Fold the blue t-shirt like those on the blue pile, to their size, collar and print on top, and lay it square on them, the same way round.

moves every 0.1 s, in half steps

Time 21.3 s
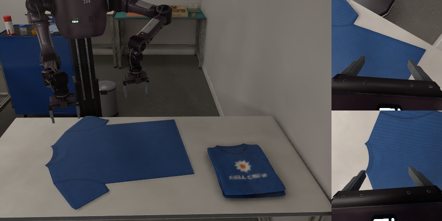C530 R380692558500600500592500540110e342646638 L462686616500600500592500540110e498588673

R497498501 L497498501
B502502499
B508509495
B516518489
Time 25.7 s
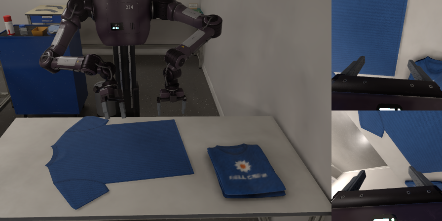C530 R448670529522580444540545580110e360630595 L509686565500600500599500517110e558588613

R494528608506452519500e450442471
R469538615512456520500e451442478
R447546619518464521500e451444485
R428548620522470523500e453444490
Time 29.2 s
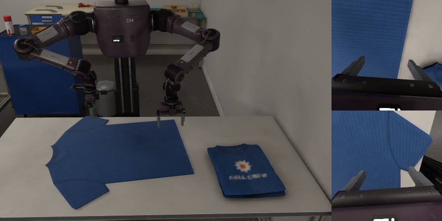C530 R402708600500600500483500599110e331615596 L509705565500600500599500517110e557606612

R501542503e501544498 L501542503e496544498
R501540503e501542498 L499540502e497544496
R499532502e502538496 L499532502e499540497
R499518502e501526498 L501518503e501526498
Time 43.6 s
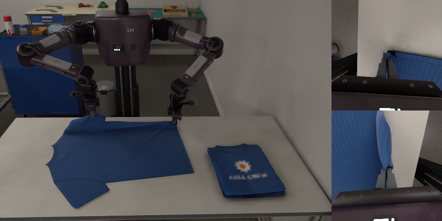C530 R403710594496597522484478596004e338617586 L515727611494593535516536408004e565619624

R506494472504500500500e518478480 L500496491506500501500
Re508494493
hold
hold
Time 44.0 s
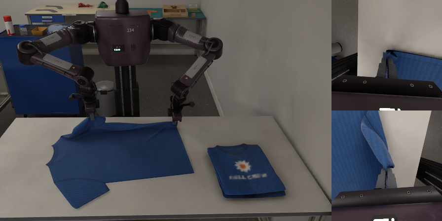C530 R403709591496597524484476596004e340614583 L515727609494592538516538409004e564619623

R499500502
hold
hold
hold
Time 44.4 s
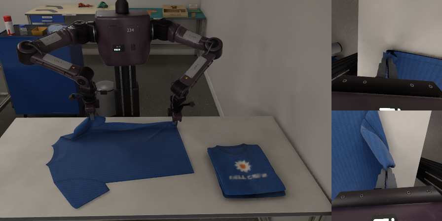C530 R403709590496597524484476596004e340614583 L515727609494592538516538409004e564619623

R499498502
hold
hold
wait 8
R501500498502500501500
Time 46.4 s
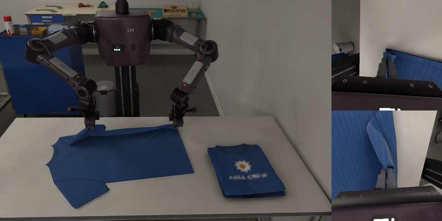C530 R407714571493592538485461591004e355608572 L516727603491584553514554417004e556619612

R505524466508500502500 L502504492511500501500
R504524468511500501500 L501504494511500501500e471504470
R504524472511500501500 L501504494511500501500
R503524477508500502500 L500504491509500500500e467502469
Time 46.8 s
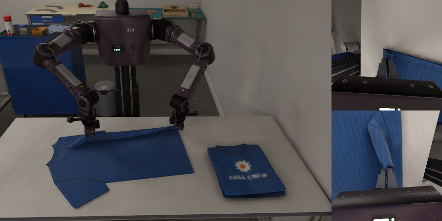C530 R408719564492589546485454587004e365612569 L516728601490579560514561422004e551621606

R504524480506500501500 L500506496508500502500
R504524484508500502500 L500506496508500502500
R502524488508500502500 L501506498508500502500
R501524489506500501500 L501504498508500502500e468508476
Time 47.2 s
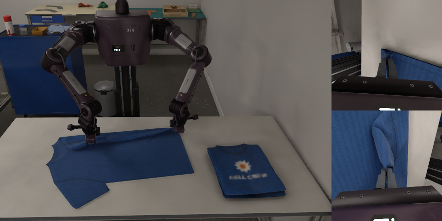C530 R409725560491586551486448584004e374617567 L517730600488575565513566426004e545623602

R500522491506500501500 L500504500506500501500e469506474
R499520493506500501500 L498504499504500500500e471504478
R498518495504500500500 L500504500504500500500
R500514496504500502500 L500502500504500500500
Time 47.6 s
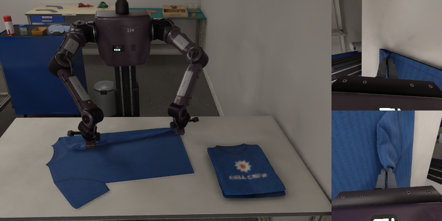C530 R409730558491583555486445582004e382622567 L517731599488572568513569429004e540623599

R501512498504498502500 L499502502506500501500
R500510500 L499502502
R499506502502500501500
R498500504
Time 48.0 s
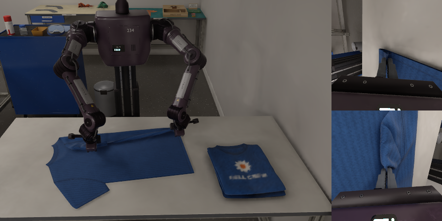C530 R409732557490582556486443581004e387625567 L517732599488571569512571430004e538624597

hold
hold
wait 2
R498496504
R497496505
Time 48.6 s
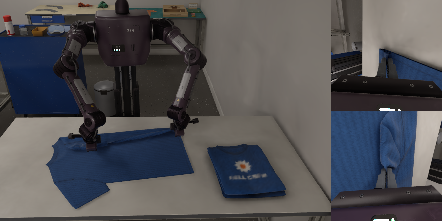C530 R409732557490582556486443581004e387625567 L517732599488571569512570430004e538624597

hold
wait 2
R498498504500500500510 L501498503500500500510
R498498504500500500504 L501498503500500500504
R498498504500500500507 L499498502500500500507
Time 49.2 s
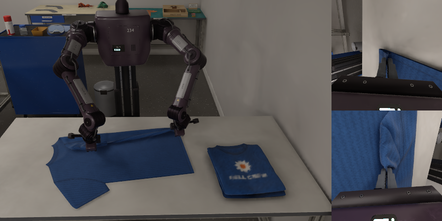C530 R409732557490582556486443581004e387625567 L517732599488571569512570430004e538624597

hold
hold
hold
hold
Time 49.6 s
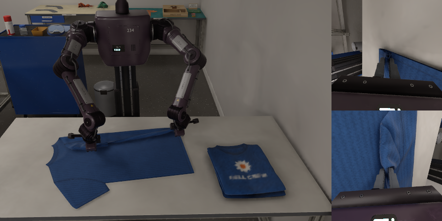C530 R409731557490582556486443581011e387625567 L517732599488571569512571430011e538624597

hold
R501496503500500500507 L499498502500500500507
hold
R499496502500500500507 L500496500500500500507
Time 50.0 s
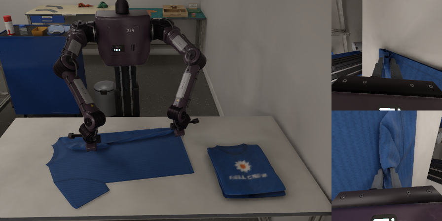C530 R409731557490582556486443581018e387624567 L517732599488571570512571430018e538624597

R497496501
R498496499498500499504 L500496500500500500504
R499498497496500498500 L499496497
R501498494494500499504 L500496491500500500504
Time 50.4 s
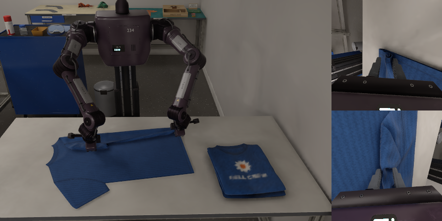C530 R409731556490583555486444582029e387624567 L517731598488571570512571430029e537624597

R502496492492500498500 L500494487
R502496488492500498503 L502494483500500500503
R501494485492500498500 L504494480
R502494483492500498504 L502494479500502500504
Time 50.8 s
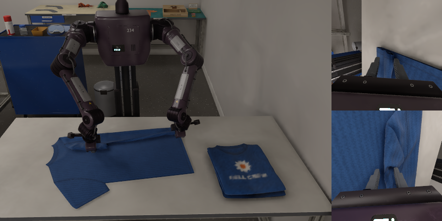C530 R410730553491586550485449585036e384622567 L518730593488571570512571430036e533625595

R502494483491500500500 L504494480
R502492483491500500500 L504492480496500498500
R501490485489500499500 L504490480488500496500
R503486486488500498503 L504486480481500497500
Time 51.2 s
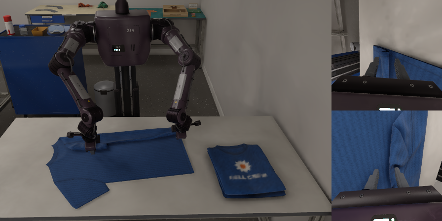C530 R410729548492589544485455588040e382620566 L519729588489573567512568428040e532623594

R503480486486500497500 L503482481480500498500
R503476486486500497500 L504480480481500497504e528464511
R501474485488500498500 L502476479480500496500
R501474485488500498500 L501474478480500496500
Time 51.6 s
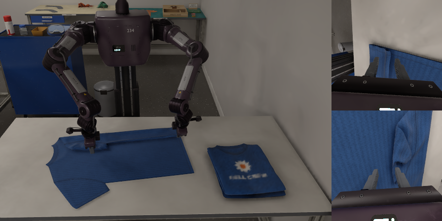C530 R411724544493594535484465592043e376615566 L520725583491583555514556418041e541615597

R502474488488500496500 L502474480481498497500
R502472488490500497503e487478502 L504474484483500498500
R501472489489500499500e491478500 L504474484485500499500
R500478491e497486501 L502480488489500499500
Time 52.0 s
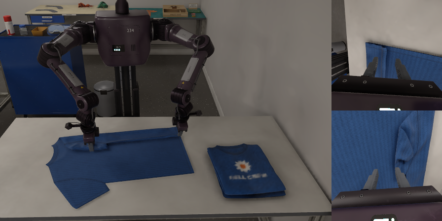C530 R412718541495596526484473595043e371610567 L520719578492590544515544412044e548609601

Re504498500
R499498502500500500500
hold
hold
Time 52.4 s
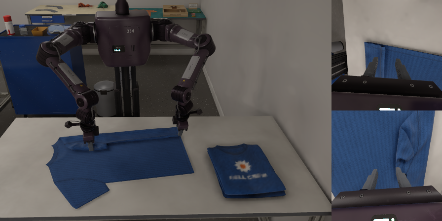C530 R412717540495597525484474595046e370610567 L521718577493591542515542411044e549608602

L498498504
hold
hold
R494500511496500498496
R490500518494500499492
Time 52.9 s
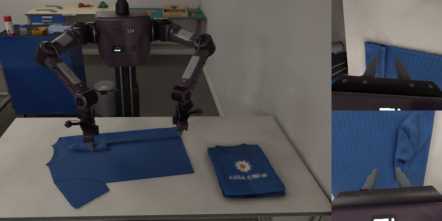C530 R411718541496597524484476596046e369609567 L521718577493590542515543411044e548608602

R488500523492500498500
R486502526492500498487
R484504530491500500500
R483506532489500499493
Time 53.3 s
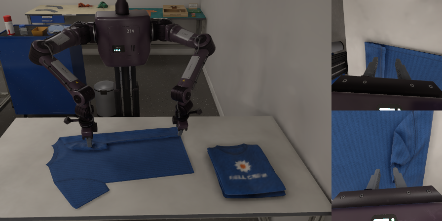C530 R408719547496598517483482597027e361609570 L520718577493590542515543411044e549608602

R483508536490500497500
R481510540490500497494
R480512541488500498500e465498518
R479512543488500498493
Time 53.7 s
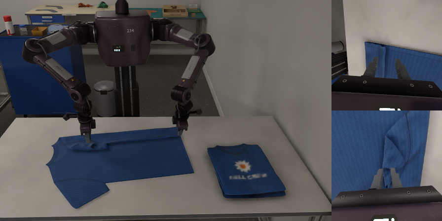C530 R404721556498600509483491598014e351609574 L520718577493590542515543411044e548608602

R481514544488500498500
R480516546488500498497
R481514549490500497500
R481516551494500499500
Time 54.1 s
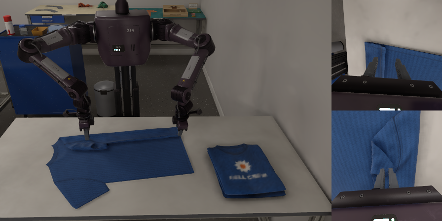C530 R400725566500600501483499599009e343610580 L520718577493590542515543411044e548608602

R483520552
R488522552
R492522539e485524515
R494524524500500500503e490532515
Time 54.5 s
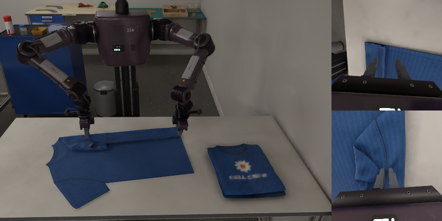C530 R397730575500600500483500599009e339614584 L520718577493590542515543411044e548608602

R498528508500500500503
R500528496500500500503
R503516486500500500496
R504504480
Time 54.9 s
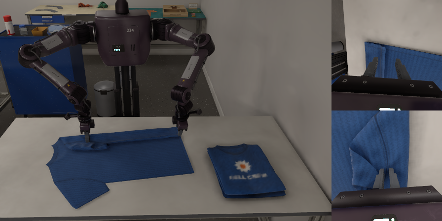C530 R398735573499600500483500599012e340618584 L520718577493590542515543411044e548608602

R504498475
R503498474
R503498470
R505498466
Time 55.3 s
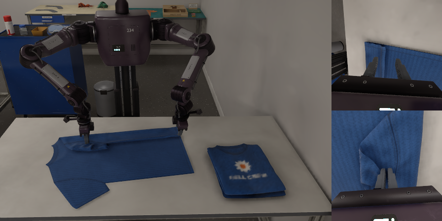C530 R398735566500600500483500599006e342618582 L520718577493590542515543411044e548608602

R504498463
R504500463
R504498463
R504498463
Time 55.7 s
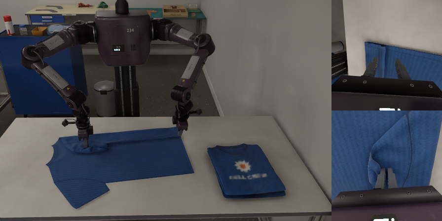C530 R399735558500600500483500599006e345618580 L520718577493590542515543411044e548608602

R504498463
R504498463e522496485
R504498463e522494485
R503498465
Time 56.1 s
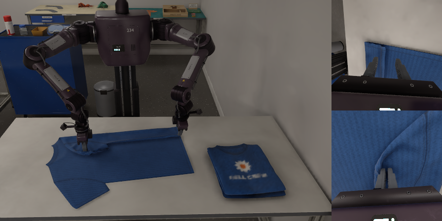C530 R400735549500600500483500599006e349618577 L520718577493590542515543411044e548608602

R503500470
R504498472
R502498476
R502498480
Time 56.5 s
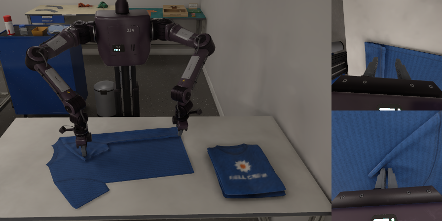C530 R400735543500600500483500599006e352618575 L520718577493590542515543411044e548608602

R501498489
hold
hold
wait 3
R502500501
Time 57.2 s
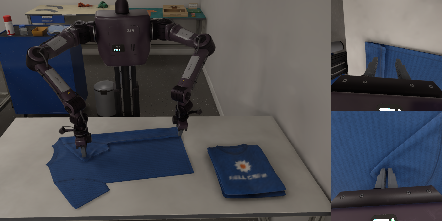C530 R401735542499600500483500599006e353618575 L520718577493590542515543411044e548608602

hold
hold
hold
R498480495498500499504 L498498495494502499500
R498462483498500499512 L496498482488506498500
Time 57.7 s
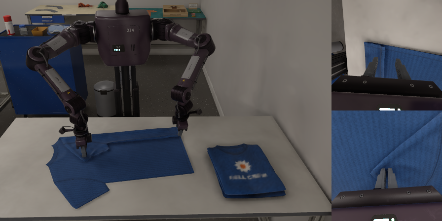C530 R401733541500600500483500599006e352618575 L520718576493591540515541410044e549608602

R495452472500502500500 L493498471480508498500
R488448464502506501523 L490498463476512498500
R480450453500514500500 L490498456471514498500
R476456448500518500517 L490496451467514498500
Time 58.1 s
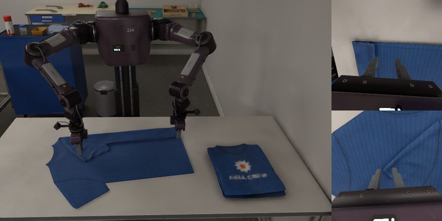C530 R398722532500600499489501599029e351613575 L518718568497597524507524403044e550606603

R469466447500518500500 L489494453470514497500
R470474450500518500504e516490491 L489494458471514498500
R471486461500514500500e517494489 L492496468478510499500
R479492472499510502500 L495498479485506499500
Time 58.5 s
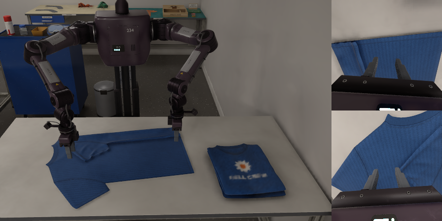C530 R392717521500600500501500600042e353610574 L516717558500600504498504400044e552604605

R489498487 L497498489
R496498498500502500500
hold
hold
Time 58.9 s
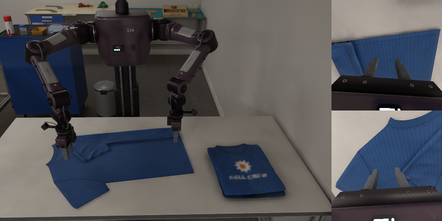C530 R390717519500600500504500600042e354610573 L516717557500600501496501400044e552604605

hold
hold
B503499504
B511497515
B521493530
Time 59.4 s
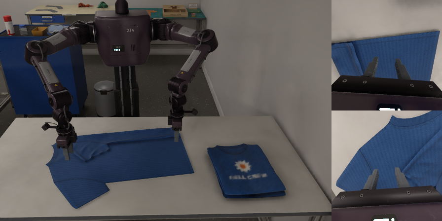C530 R392716517500600500502500600042e355611570 L517717557500600500498500400044e553604605

B530491542
B535490548
B535490547
B529491541
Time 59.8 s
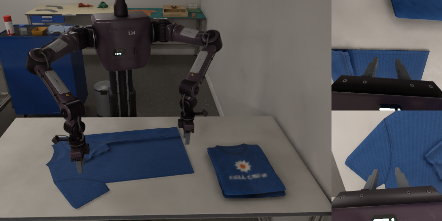C530 R413718495500600500488500599042e369611544 L531718552500600501512501401044e559605606

B520494529
B509498514
hold
hold
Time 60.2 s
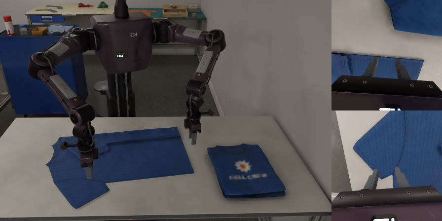C530 R421717489500600500483500599042e373610534 L536717552500600501518501402044e562604608

hold
hold
L502502496
hold
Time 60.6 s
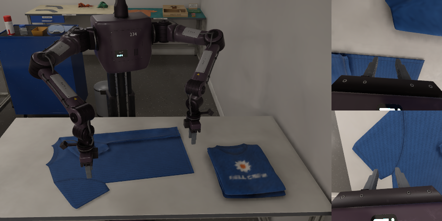C530 R421717489500600500483500599042e374611535 L536717552500600501517501402044e561604608

hold
hold
R500500504 L498500504
R501512503e511518497 L499514502e497516494
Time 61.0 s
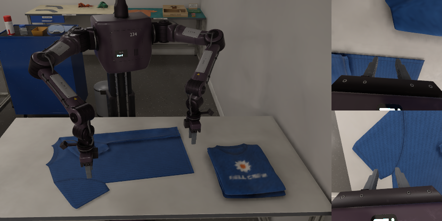C530 R421717490500600500483500599042e374611535 L536717553500600501518501402044e561604608

R500526500e511530497 L500528500e498530495
R499532502e508536498 L502530501e497536496
R499520502e505528498 L501520503e497526496
R498506504 L500508504
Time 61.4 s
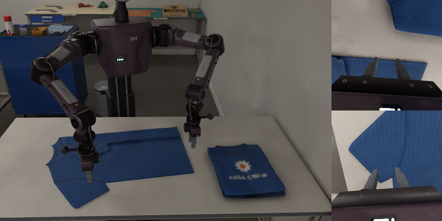C530 R421723489499600500483500599042e374617535 L536723552500600501517501402044e561610608

hold
L499498502
hold
hold
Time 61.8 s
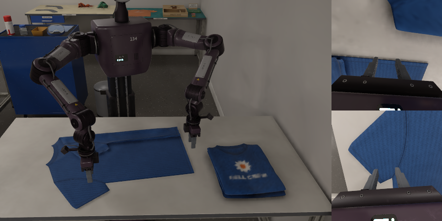C530 R421723490500600500483500599042e374617535 L536723552500600501517501402044e561611607

R499502497 L498502495
R495504493 L497502489
R492504489 L494504481
R491506484 L494506474
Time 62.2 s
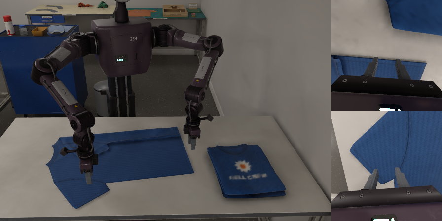C530 R421724488500600500483500599042e375617534 L536724550500600501518501402044e560611605

R488510480 L493508467
R486512476 L492510459
R487512475 L492512457
R486512472 L491512454
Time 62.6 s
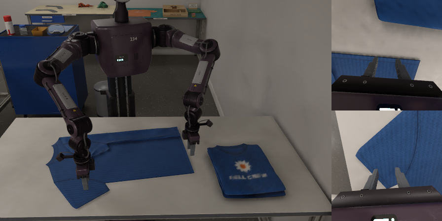C530 R418727482500600500483500599042e379620534 L534727540500600501517501402044e554614598

R486512472 L491512454
R486512472 L492512457
R487510475 L492510457497502501500
R487510475 L492510459
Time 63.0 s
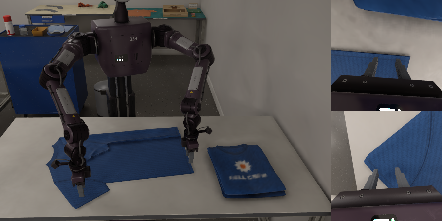C530 R415730475500600500483500599042e384623533 L532730530500600501517501401044e546618591

R488510480 L494508465
R491508484 L495508472
R492504489 L497506480
R496500495 L498502487
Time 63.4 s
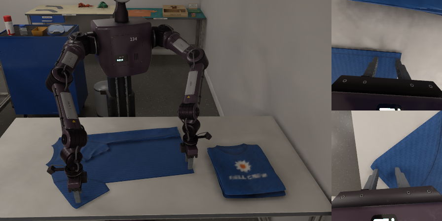C530 R412732470500600500483500599042e390626533 L531732523500600500517500401044e539622586

R498498499 L498500495
hold
hold
hold
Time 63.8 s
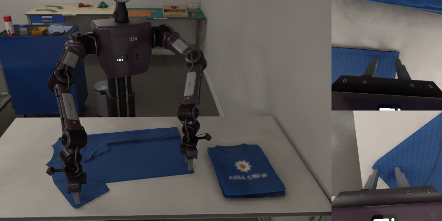C530 R412733469500600500483500599042e392627533 L530732521500600500517500401044e537622585

hold
R499496506
R500496509 L502498505
R499496511 L503498506
R500496509
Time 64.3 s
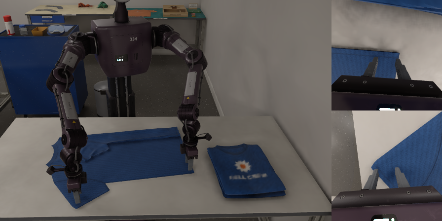C530 R412732470500600500483500599042e391626533 L531732522500600500517500401044e538622586

L500498504
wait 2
R499500506 L500500504
R497502505 L500502504
R497504505 L500506504
